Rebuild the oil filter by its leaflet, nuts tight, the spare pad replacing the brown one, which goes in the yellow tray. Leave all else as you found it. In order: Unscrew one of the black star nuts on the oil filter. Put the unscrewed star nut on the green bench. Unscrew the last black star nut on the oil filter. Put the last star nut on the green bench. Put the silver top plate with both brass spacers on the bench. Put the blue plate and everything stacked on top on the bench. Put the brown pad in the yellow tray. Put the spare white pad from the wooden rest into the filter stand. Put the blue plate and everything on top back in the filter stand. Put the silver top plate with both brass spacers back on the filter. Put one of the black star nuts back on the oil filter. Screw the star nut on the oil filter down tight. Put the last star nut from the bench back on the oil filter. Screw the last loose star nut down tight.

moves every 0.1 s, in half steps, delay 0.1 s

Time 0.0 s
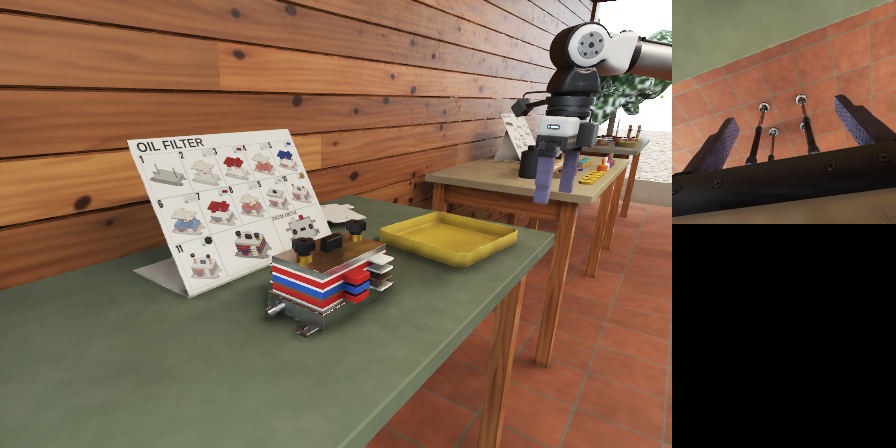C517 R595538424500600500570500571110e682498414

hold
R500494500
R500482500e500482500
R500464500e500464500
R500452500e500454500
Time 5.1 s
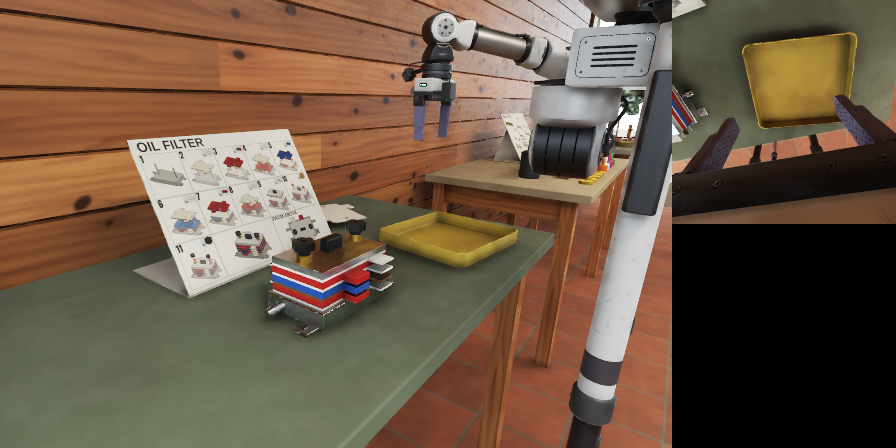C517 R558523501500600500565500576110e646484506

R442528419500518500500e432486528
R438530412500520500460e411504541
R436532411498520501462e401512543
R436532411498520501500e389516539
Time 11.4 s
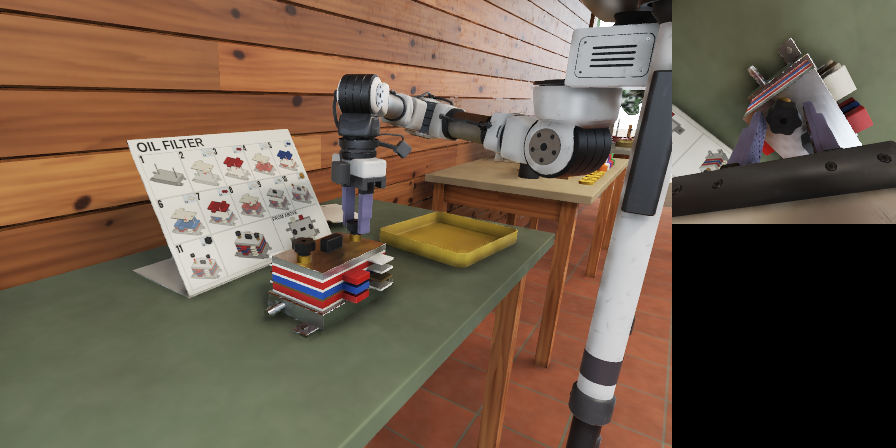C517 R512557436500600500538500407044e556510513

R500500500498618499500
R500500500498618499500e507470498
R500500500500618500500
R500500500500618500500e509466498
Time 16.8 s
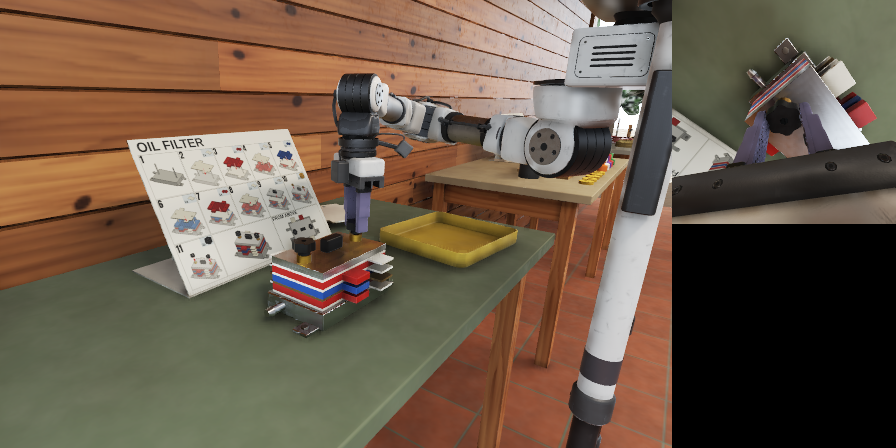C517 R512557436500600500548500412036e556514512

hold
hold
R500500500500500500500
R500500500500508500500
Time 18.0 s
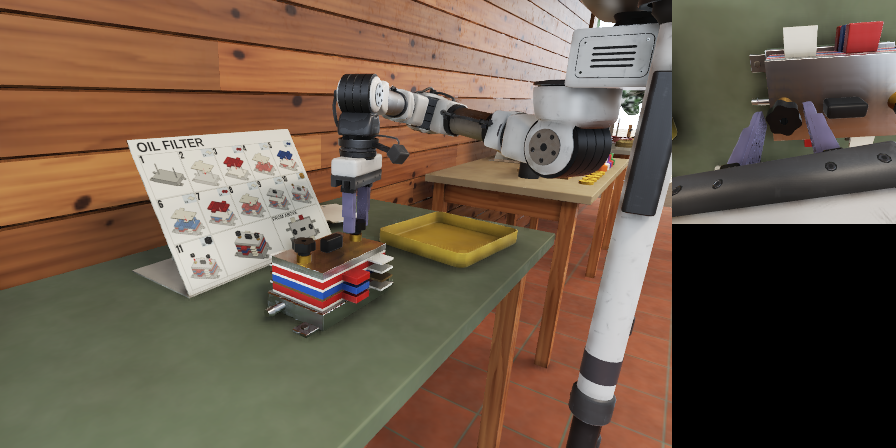C517 R512557436500600500442500419044e558506513

R500500500500616500500
R500498500500618500500e509464498
R500500500500618500500
R500500500500616500500e507466496
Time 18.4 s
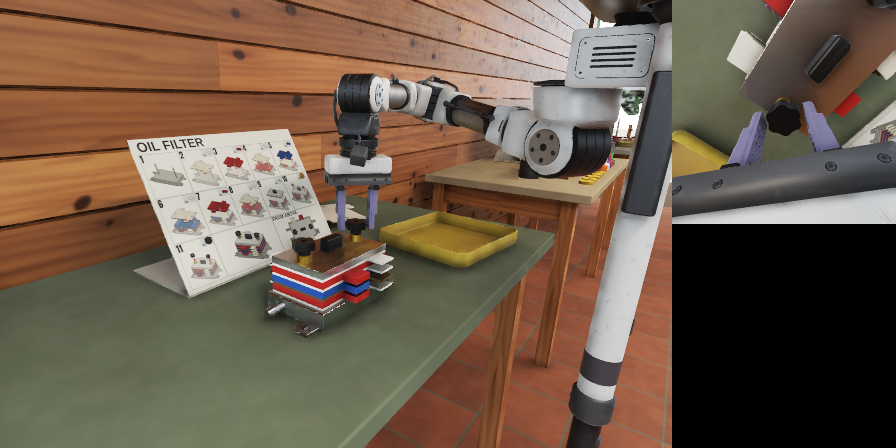C517 R512557436500600500400500493044e559499512

R500500500500616500500
R500500500500618500500e508462492
R500500500500618500500
R500498500498616499500e505484497
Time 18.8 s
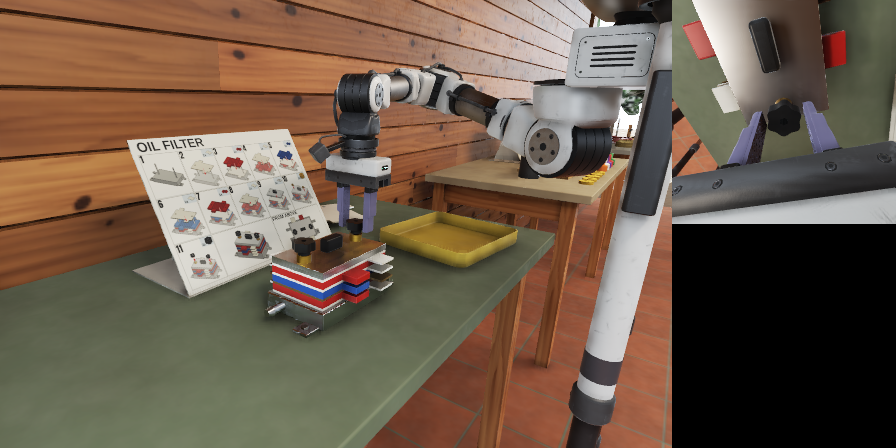C517 R512557436500600500430500572044e560492511

R500498500499616502500e502498501
R500500500499618502500e502498501
R500500500500618500500e498508501
R500500500498616499500
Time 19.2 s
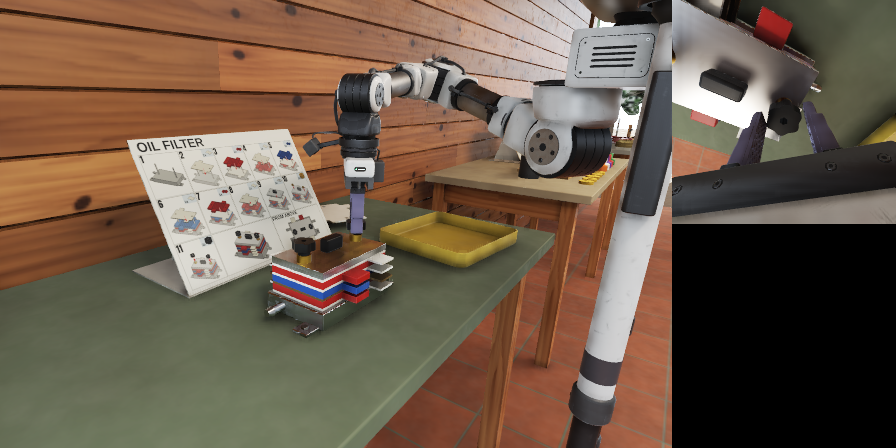C517 R512557436500600500511500599044e561489510

R498502499498616499500e500502500
R500500500500618500500e498500499
R501500498500618500500
R500500500500608500482
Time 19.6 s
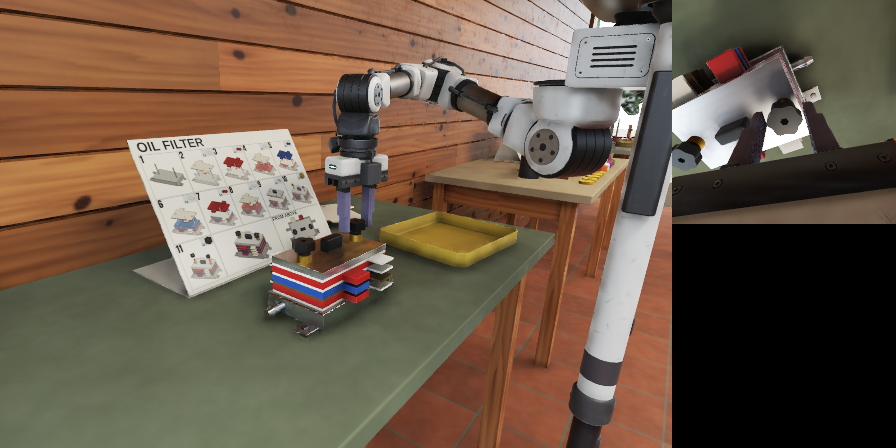C517 R512557436500600500583500555044e561490510

R500500500500568500500
hold
R500500500500504500500
hold
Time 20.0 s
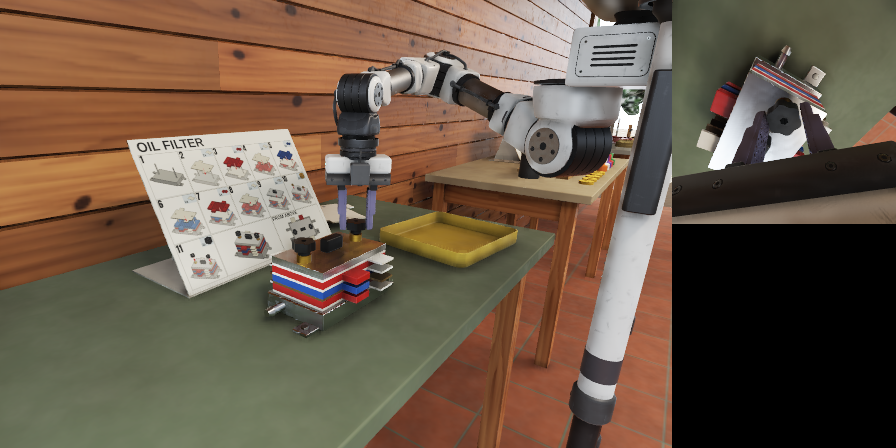C517 R512557436500600500600500506037e561486509

hold
R500500500500450500500e499512504
R500500500500402500500
R500500500500384500500e493538510
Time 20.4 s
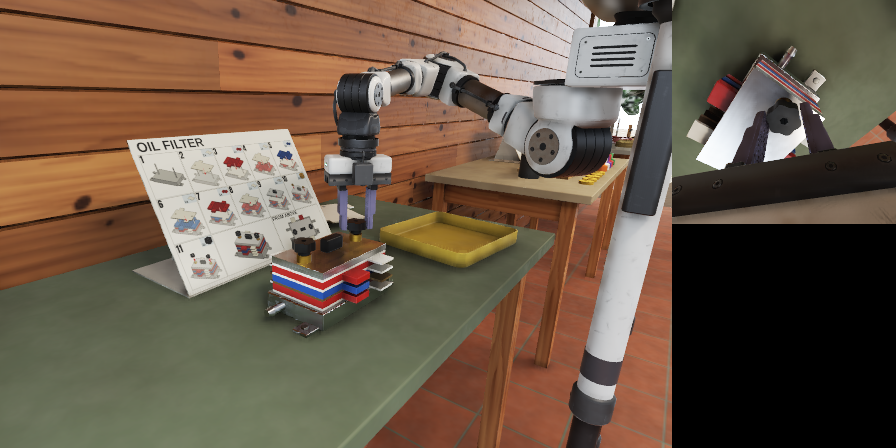C517 R512557436500600500595500530037e561487510

R500500500500384500500
R500500500500384500500e493536509
R500500500500382500500
R500500500500382500500e493532504
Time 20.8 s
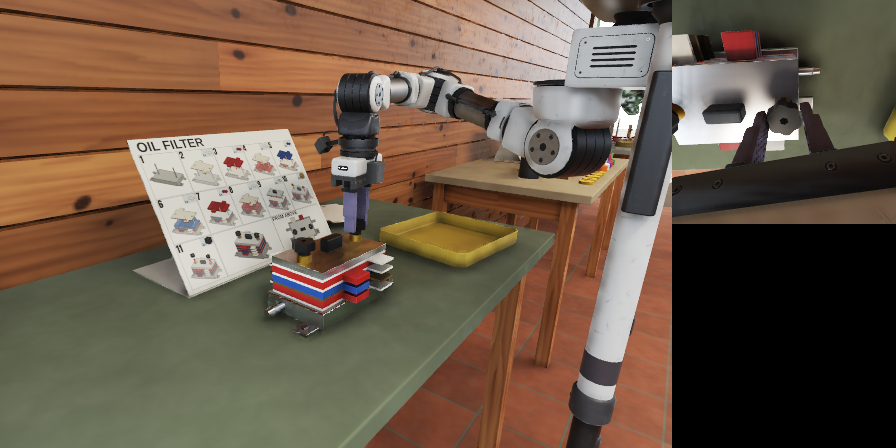C517 R512557436500600500538500592037e560495512

R500500500500384500500
R500500500500384500500e493530502
R500500500500382500500
R500500500500382500500e494528500
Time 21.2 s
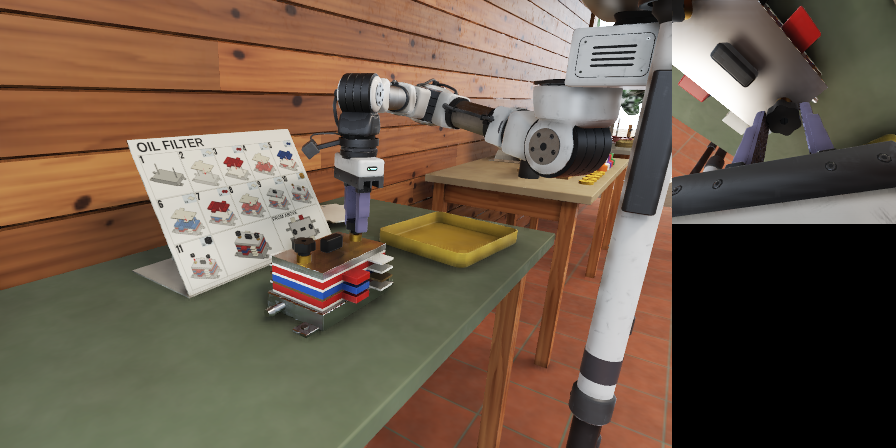C517 R512557436500600500454500589037e558503513

R500500500500382500500
R500500500500384500500e496524501
R500500500500384500500
R500500500500382500500
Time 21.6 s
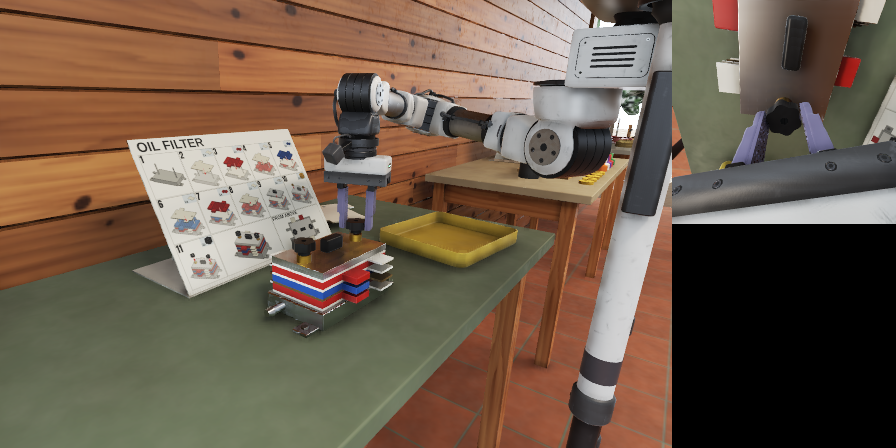C517 R512557436500600500402500521037e557509513

R500500500500382500500e493520496
R500500500500384500500e504482501
R500500500500384500500e504482501
R500500500500382500500
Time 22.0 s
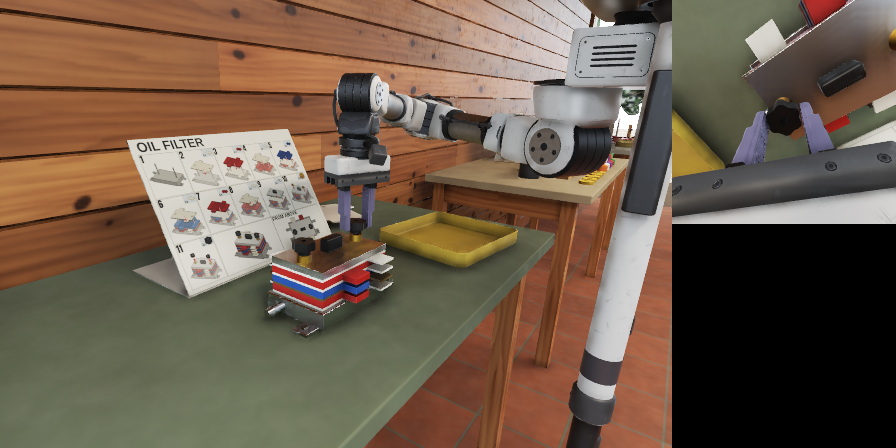C517 R512557436500600500421500439037e556511513

R500500500500382500500e496516499
R500500500500382500500e504482501
R500500500500384500500e504482501
R500500500500384500500
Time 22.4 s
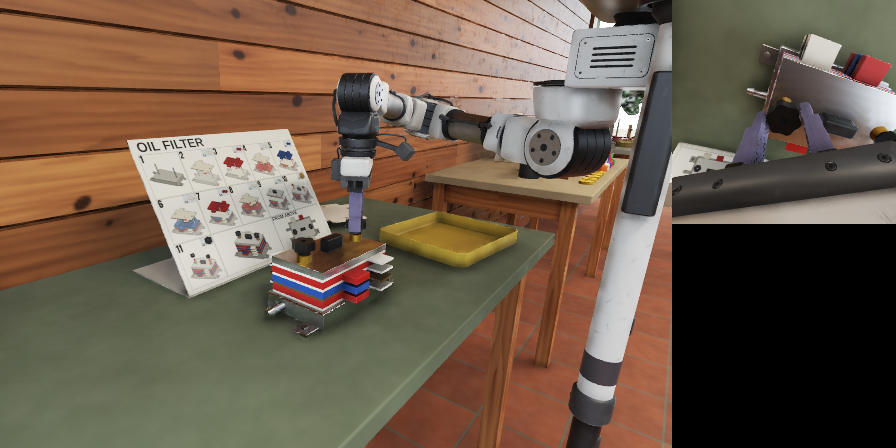C517 R512557436500600500497500400037e556511513

R500500500500390500510e494522498
R500500500500430500506
hold
hold
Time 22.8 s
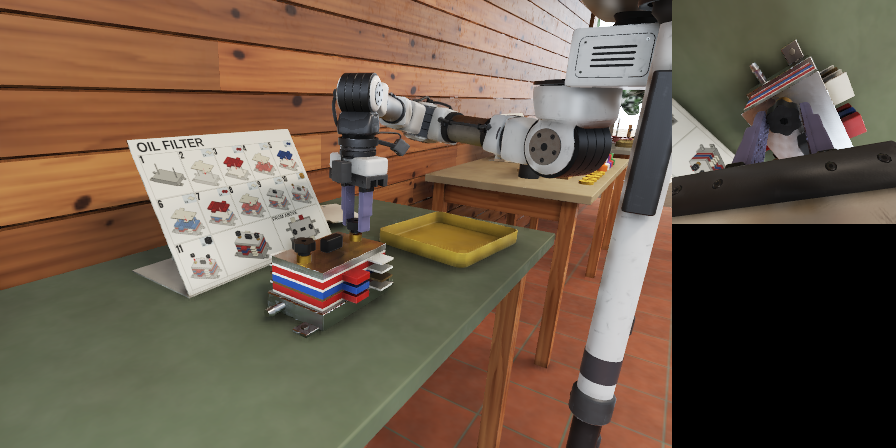C517 R512557436501600500557500418037e556513512

R500500500500500500500
hold
R500500500500508500500
R500500500500548500500
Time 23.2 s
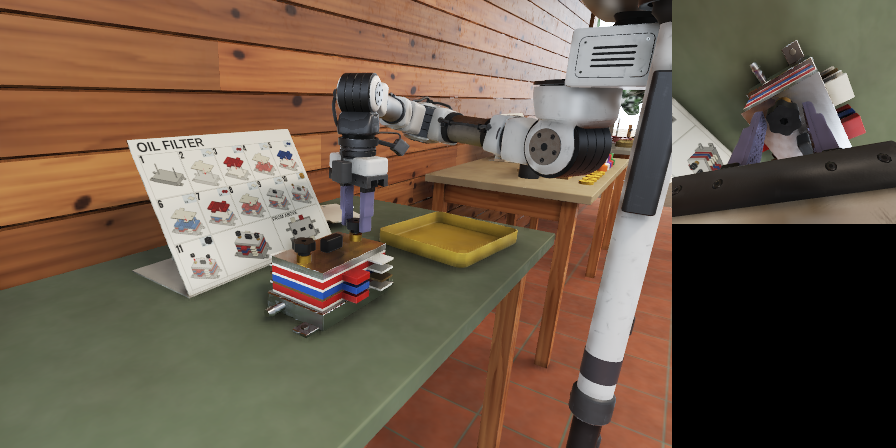C517 R512557436501600500556500417043e556513512

R500500500500592500500e507480504
R500500500500614500500
R500500500500618500500e506470500
R500500500500618500500
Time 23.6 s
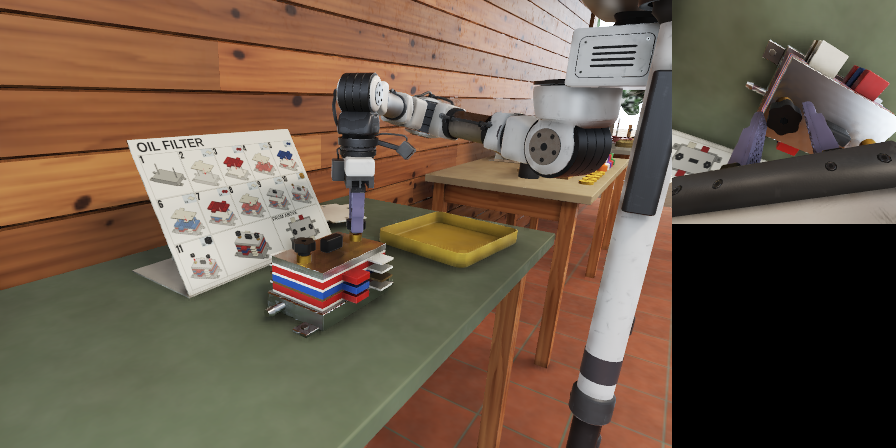C517 R512557436500600500492500400043e557510513

R500500500500616500500e506472500
R500500500500616500500
R500500500500618500500e507468498
R500500500500618500500
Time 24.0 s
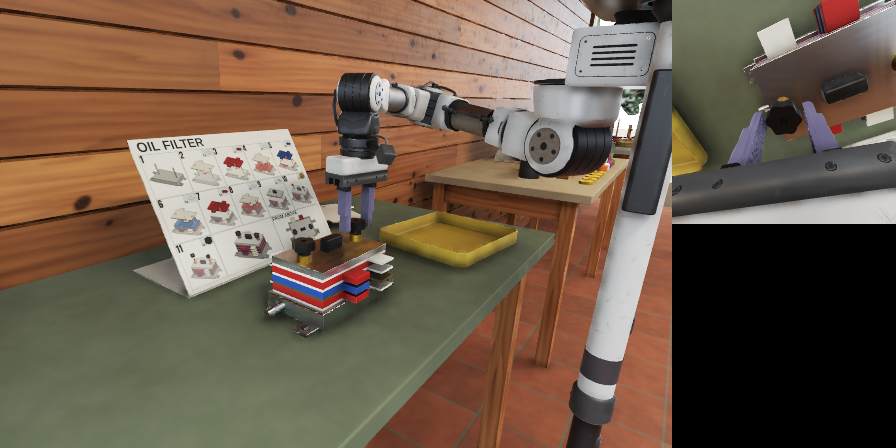C517 R512557436500600500419500442043e558504513

R500498500500618500500e507466496
R500500500500616500500
R500500500500616500500e508464494
R500500500500618500500
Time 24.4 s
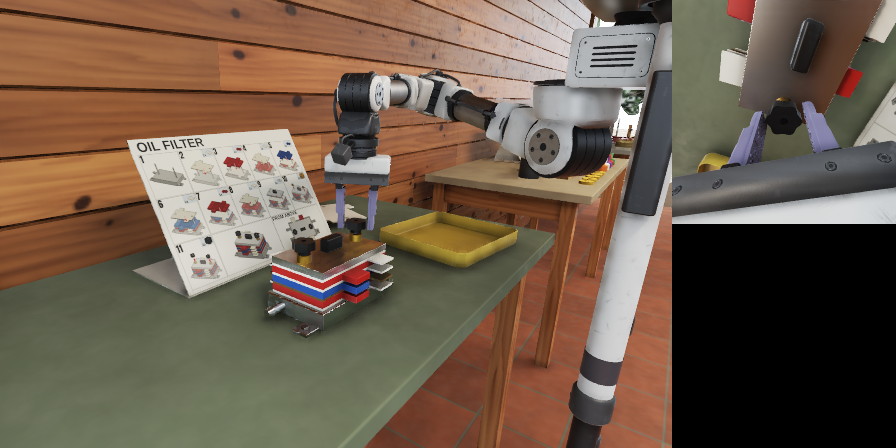C517 R512557436500600500403500526043e559497512

R500500500500618500500e508460492
R500500500498618499500
R500500500500616500500e502494501
R500500500500616500500
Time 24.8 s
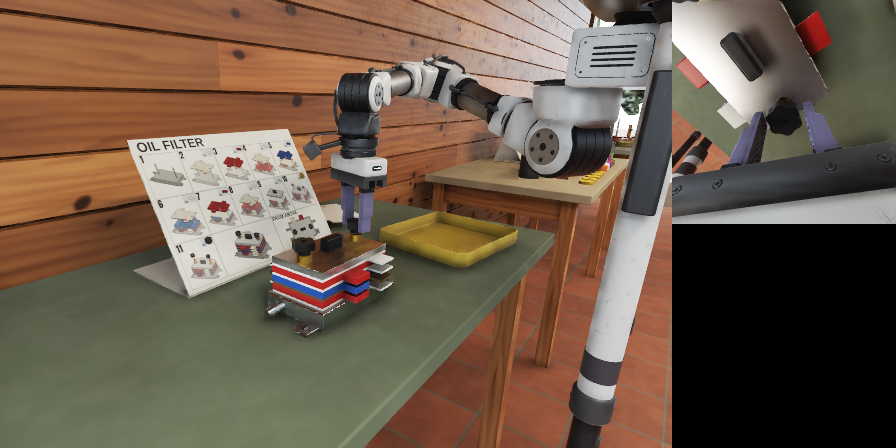C517 R512557436500600500458500591043e561489510

R498500499500618500500e497510503
R500498500499618502500
R500500500499616502500e502494499
R500500500500616500500e499504502
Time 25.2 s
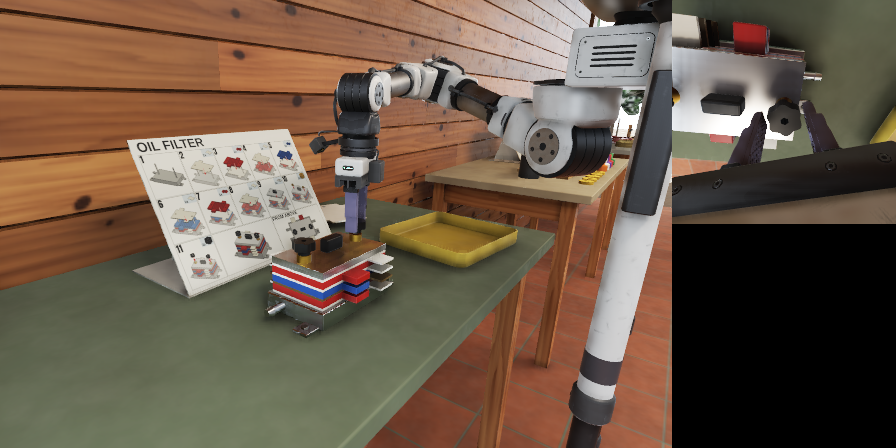C517 R512557436500600500543500590043e561490510

R500500500498618499500
R500500500498618499500e500502500
R500500500500610500482e499504502
R501500498500568500500
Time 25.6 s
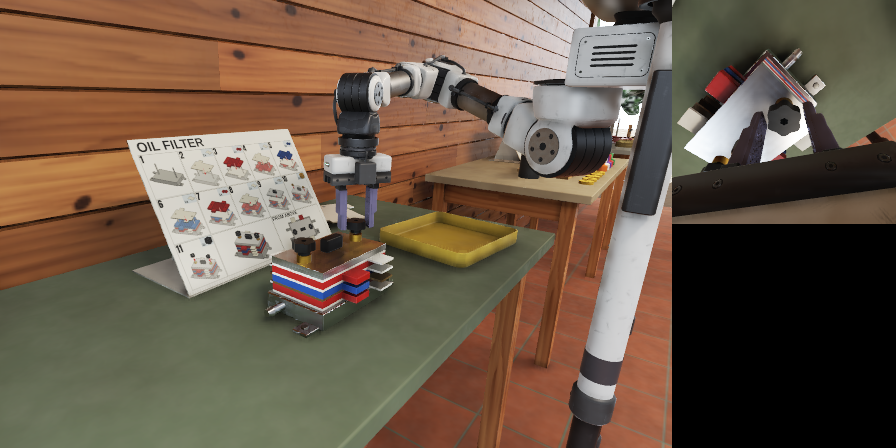C517 R512557436500600500597500525043e561489510

R500500500500524500500
hold
hold
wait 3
R500500500500452500500
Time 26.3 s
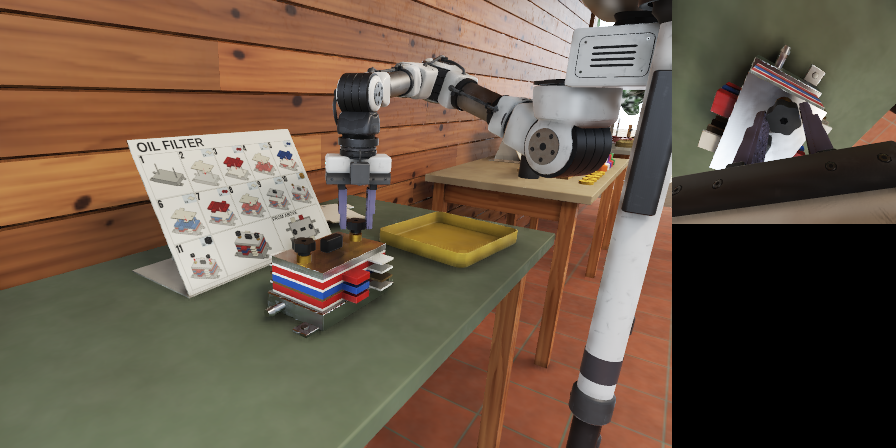C517 R512557436500600500600500505036e561489510

R500500500500402500500
R500500500500384500500e492538508
R500500500500384500500
R500500500500382500500e493532504
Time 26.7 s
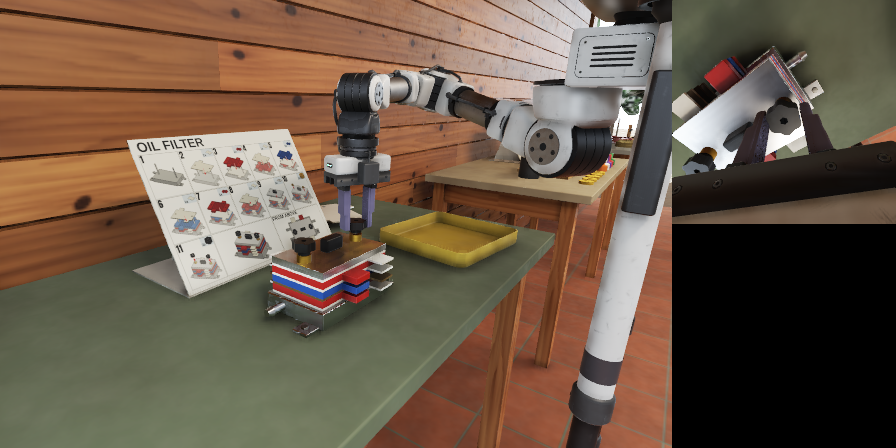C517 R512557436500600500581500558036e560495512

R500500500500382500500
R500500500500382500500e493530502
R498500499500382500500
R498500499500382500500e495526503
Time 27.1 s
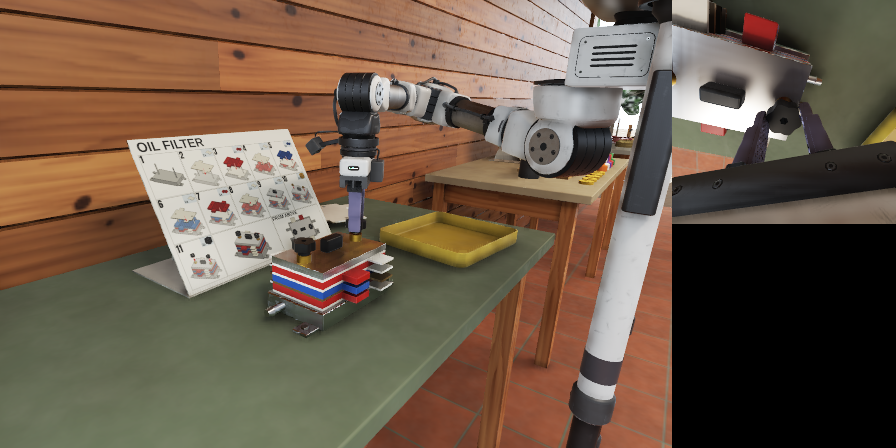C517 R512557436500600500507500600036e558502512

R498500499500382500500
R500500500500382500500
R500500500500382500500e496524501
R500500500500384500500
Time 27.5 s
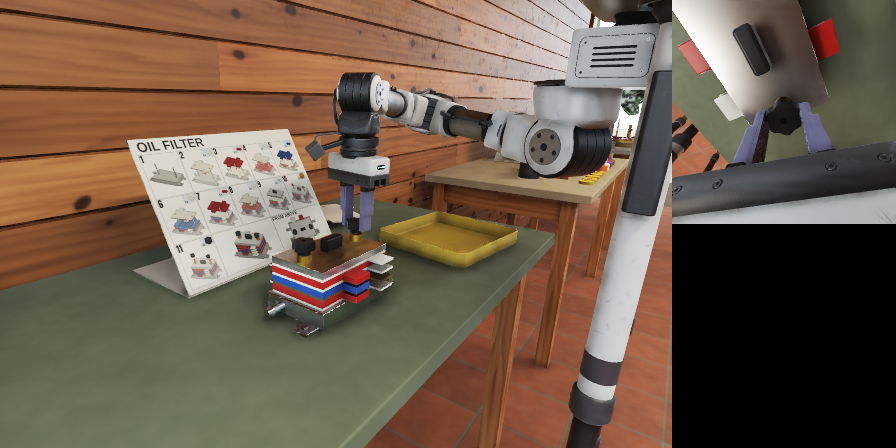C517 R512557436500600500427500569036e557509513

R498500499500384500500e496514499
R498500499500382500500e501486498
R500500500500382500500e501490498
R500500500500382500500
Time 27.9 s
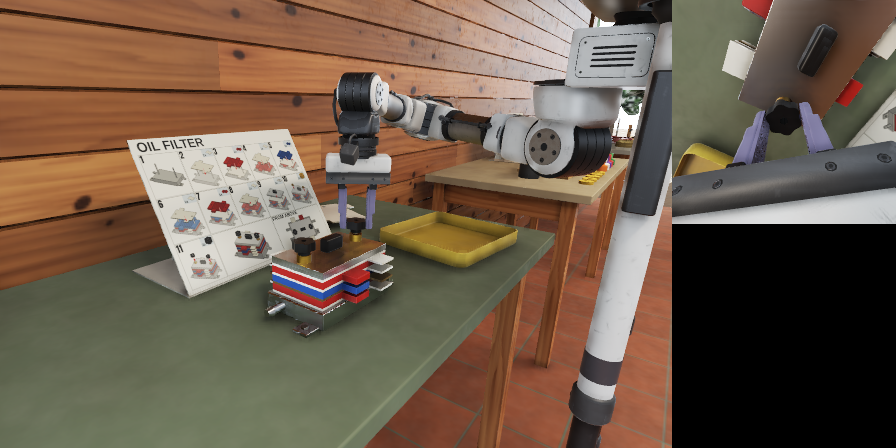C517 R512556436500600500401500488036e556511513

R500500500500382500500e498510499
R500500500500382500500e502480499
R500500500500382500500e504486501
R500500500500382500500
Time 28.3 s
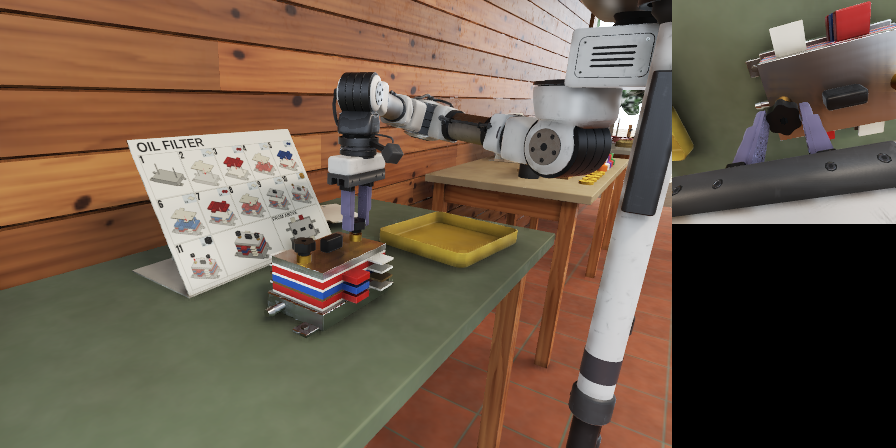C517 R512556436500600500446500416036e556511513

R500500500500382500500e496514499
R500500500500384500500e504482501
R500500500500392500510
R500500500500432500507e500502500
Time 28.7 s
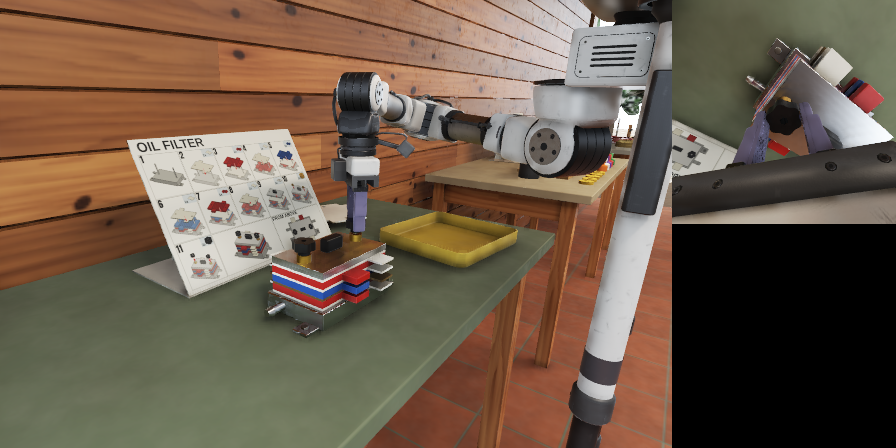C517 R512556436500600500530500405036e556510513

R500500500500474500500
hold
R500500500500508500500
R500500500500550500500
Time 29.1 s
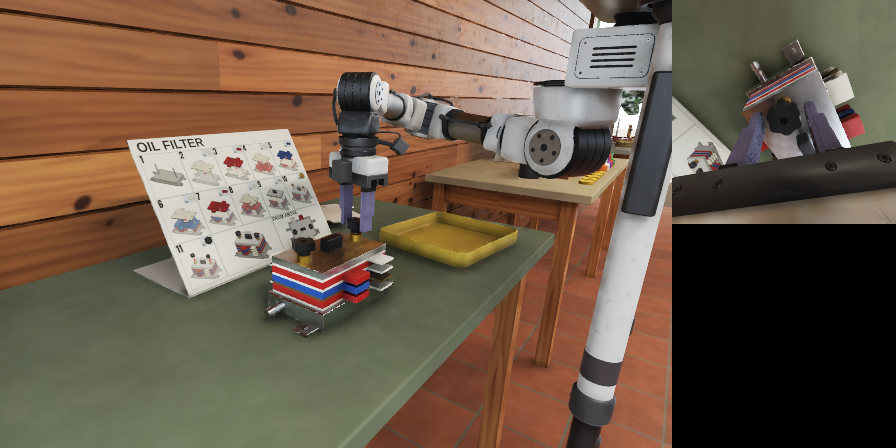C517 R512556436500600500558500418043e556511513

R500500500500592500500e506478502
R500500500500612500500
R500500500500616500500e506472500
R500500500500616500500
